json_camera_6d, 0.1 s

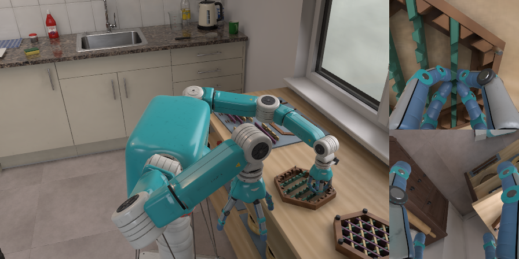R 127 213 870, 3 86 51, 90 -24 36, 126, tips 0 -73 123, 72 0 123, 0 72 123, -72 0 123. L 493 246 1420, 3 86 51, 99 5 -15, 9, tips 0 11 123, 11 0 123, 0 -12 122, -11 0 123. Base. Camera 974, -3 -86 -51
{"right": {"position": [0.127, 0.213, 0.870], "rotation": [-0.432, -0.450, 0.781, 0.901, -0.241, 0.360], "gripper": 0.126, "thumb": [0.000, -0.073, 0.123], "index": [0.072, 0.000, 0.123], "middle": [0.000, 0.072, 0.123], "ring": [-0.072, 0.000, 0.123]}, "left": {"position": [0.493, 0.246, 1.420], "rotation": [0.160, -0.512, 0.844, 0.987, 0.053, -0.155], "gripper": 0.009, "thumb": [0.000, 0.011, 0.123], "index": [0.011, 0.000, 0.123], "middle": [0.000, -0.012, 0.122], "ring": [-0.011, 0.000, 0.123]}, "base": [0.000, 0.000, 0.000]}

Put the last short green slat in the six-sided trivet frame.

{"right": {"position": [0.127, 0.213, 0.870], "rotation": [-0.432, -0.450, 0.781, 0.901, -0.241, 0.360], "gripper": 0.126, "thumb": [0.000, -0.073, 0.123], "index": [0.072, 0.000, 0.123], "middle": [0.000, 0.072, 0.123], "ring": [-0.072, 0.000, 0.123]}, "left": {"position": [0.493, 0.246, 1.419], "rotation": [0.160, -0.512, 0.844, 0.987, 0.052, -0.155], "gripper": 0.000, "thumb": [-0.001, 0.001, 0.117], "index": [-0.004, -0.001, 0.114], "middle": [-0.002, -0.001, 0.116], "ring": [-0.001, -0.001, 0.117]}, "base": [0.000, 0.000, 0.000]}
